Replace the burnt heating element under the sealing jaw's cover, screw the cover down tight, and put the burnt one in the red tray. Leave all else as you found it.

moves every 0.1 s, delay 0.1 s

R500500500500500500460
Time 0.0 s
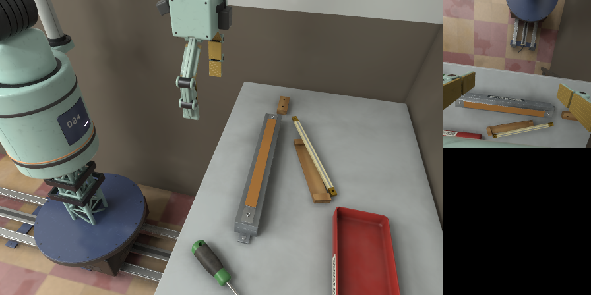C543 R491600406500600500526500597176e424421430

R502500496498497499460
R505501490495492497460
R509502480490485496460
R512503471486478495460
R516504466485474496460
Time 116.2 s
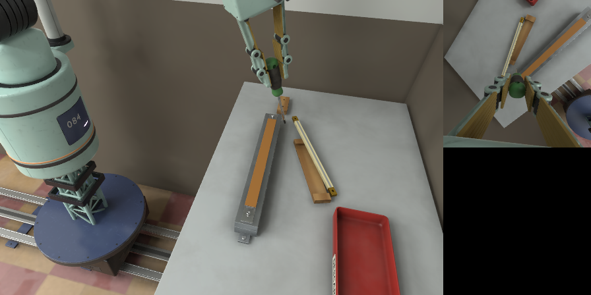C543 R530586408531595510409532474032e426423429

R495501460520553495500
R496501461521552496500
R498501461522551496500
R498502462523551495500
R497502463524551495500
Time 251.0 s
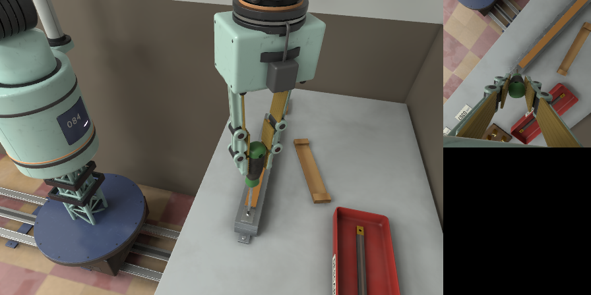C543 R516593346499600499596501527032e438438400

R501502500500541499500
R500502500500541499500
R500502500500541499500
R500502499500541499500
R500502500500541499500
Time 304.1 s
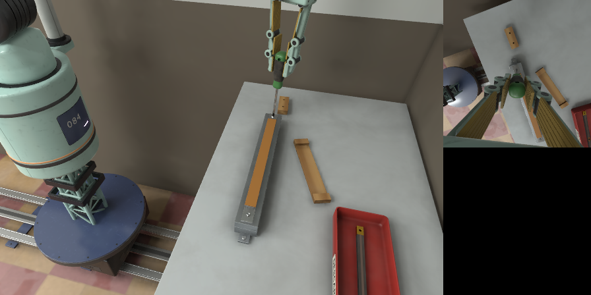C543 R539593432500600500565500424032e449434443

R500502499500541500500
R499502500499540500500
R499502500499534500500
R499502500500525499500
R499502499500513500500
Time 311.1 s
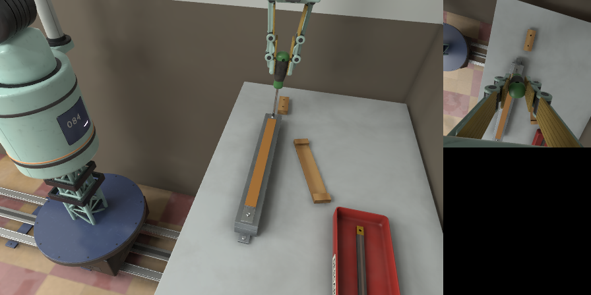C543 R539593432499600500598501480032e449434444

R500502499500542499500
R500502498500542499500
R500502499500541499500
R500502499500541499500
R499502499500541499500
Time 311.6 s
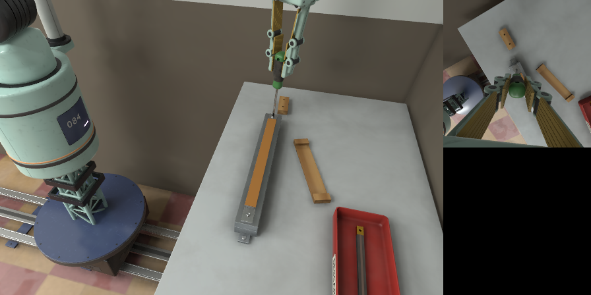C543 R539593432500600500559500419032e449434443

R499502499499539500500
R499502500500533500500
R500502500500525500500
R500502500500514500500
R500502500
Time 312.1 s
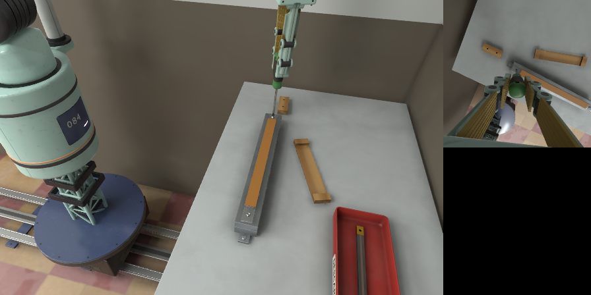C543 R539593432500600500505500400032e448434443

hold
hold
R500500500500493500500
R500498500500485500500
R500498500500473500500
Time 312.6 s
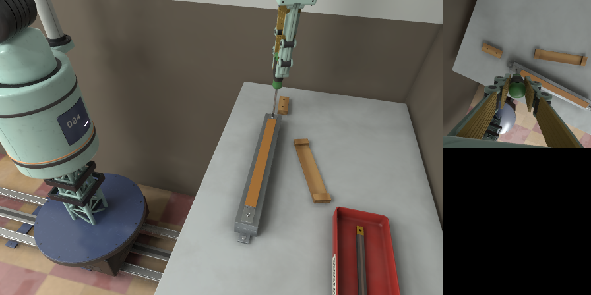C543 R539593432500600500511500401032e448434443

R500498501499464500500
R501500501499459500500
R501500501500458500500
R501500500500457500500
R501500501501457500500
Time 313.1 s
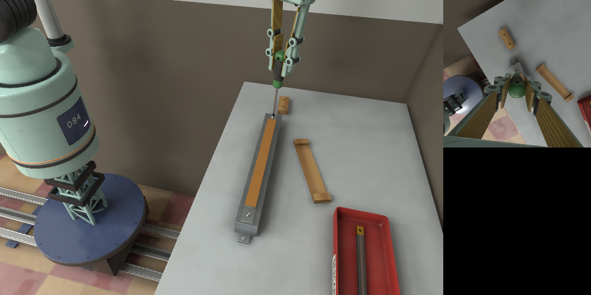C543 R539592432500600500571500429032e448434444

R500500501500458500500
R500500501500458500500
R500499501500458500500
R500499501500458500500
R500500501500457500500
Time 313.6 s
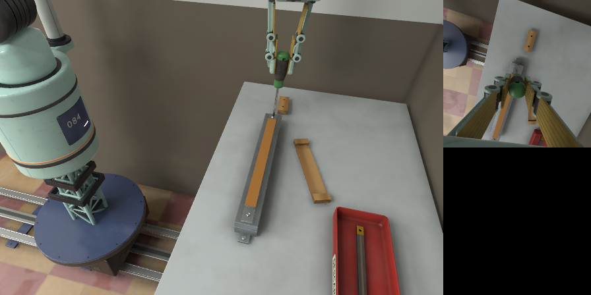C543 R540592432500600500600500498032e448434444

R499500501500457500500
R499500501500458500500
R499500501500458500500
R499500500500458500500
R499500500500457500500
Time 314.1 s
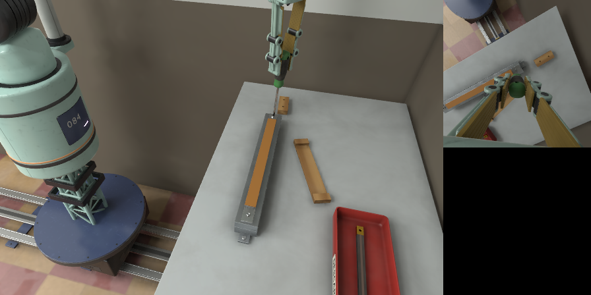C543 R539592433500600500573500568032e448434444

R499500500500457500500
R499500500500457500500
R499500500500458500500
R499500500500458500500
R499500500500458500500
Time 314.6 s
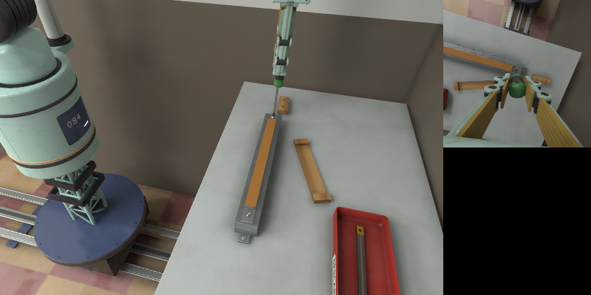C543 R539592433500600500504500600032e448433444

R500500500500457500500
R500499500500457500500
R499499500500457500500
R499500499500458500500
R499500498500458500500
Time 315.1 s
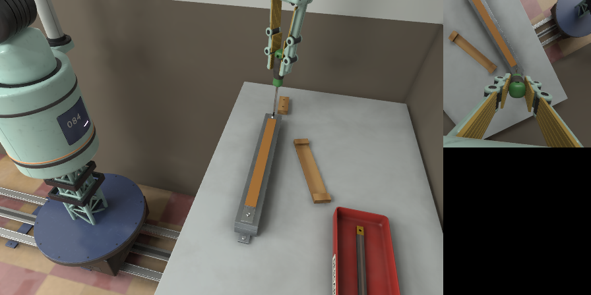C543 R538592433500600500428500569032e447433444

R500500499500457500500
R500499499500457500500
R500500499500458500500
R500500499500459500500
R500500499500466500500
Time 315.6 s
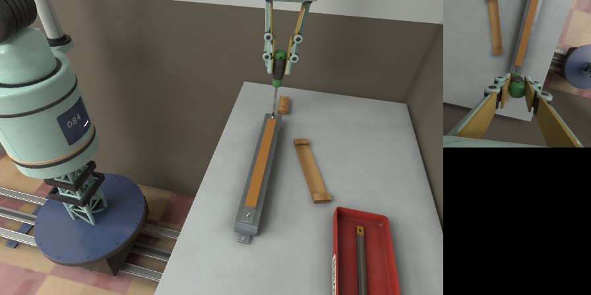C543 R538592432500600500400500507032e447433444

R500500500500476500500
R500502500500491500500
R500503500500506500500
R500503501500522500500
R500502501500534500500
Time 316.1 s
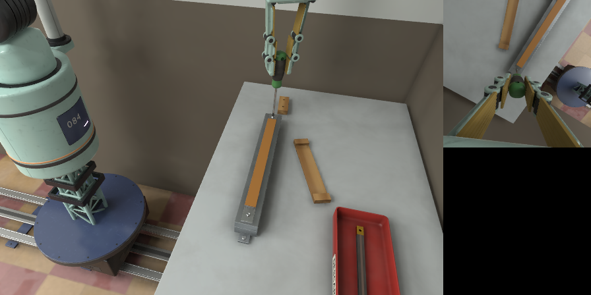C543 R538593432500600500401500487032e448433444

R500502501500540500500
R500502501501541500500
R500502501501541499500
R500502501501541499500
R500502501500541500500
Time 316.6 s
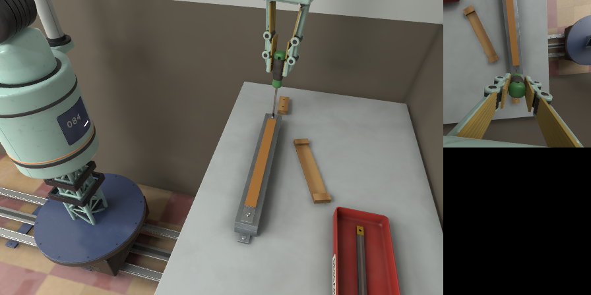C543 R538593433500600500416500554032e448433444

R501502500501541500500
R501502501501541500500
R501502500501541500500
R501502501500541500500
R501502501500541500500
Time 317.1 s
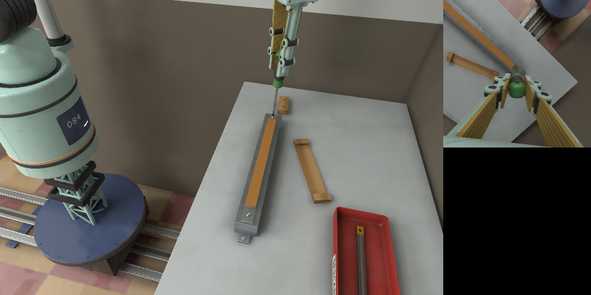C543 R539593433500600500474500596032e448433444

R500502501501541500500
R500502500501541499500
R501502500501541499500
R501502500501541500500
R502502500501541500500
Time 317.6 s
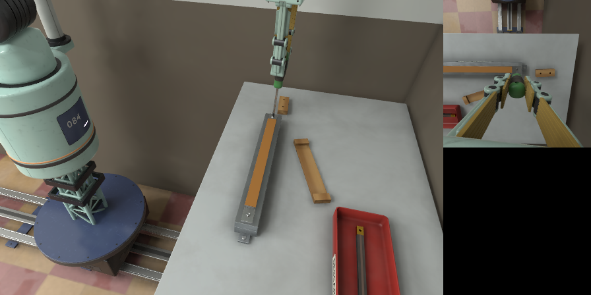C543 R539593433500600499551501586032e448434444

R501502499501541499500
R500502500501541499500
R501502499501541499500
R501502499501541499500
R501502499501541499500
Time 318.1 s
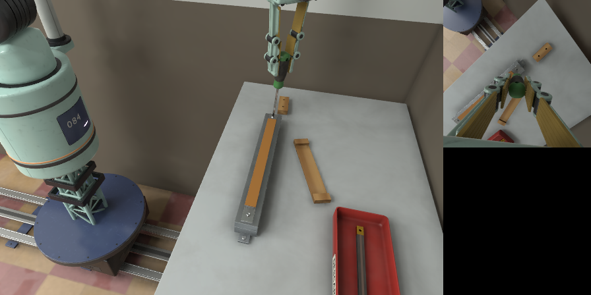C543 R539593433499600499593501537032e449434444

R500502499500541499500
R500502500500541499500
R500502499500541499500
R500502499500542499500
R500502499500541499500
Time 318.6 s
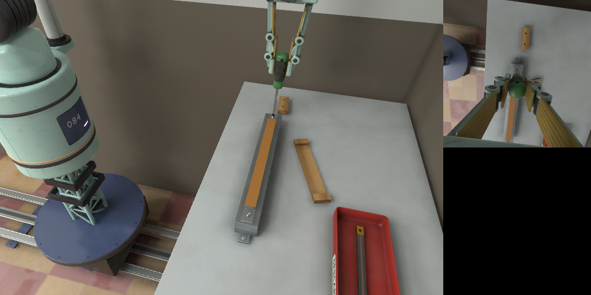C543 R539593432499600500594500465032e449434444

R500502499500541499500
R500502499500541499500
R500502499500541499500
R500502499500541499500
R499502499500540499500
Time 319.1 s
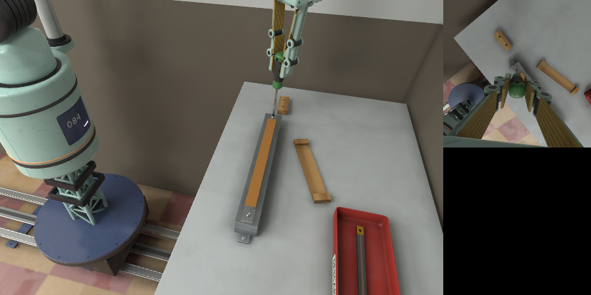C543 R539593432500600500547500412032e449434443

R499502499500533500500
R500502500500525500500
R500502500499514500500
hold
hold
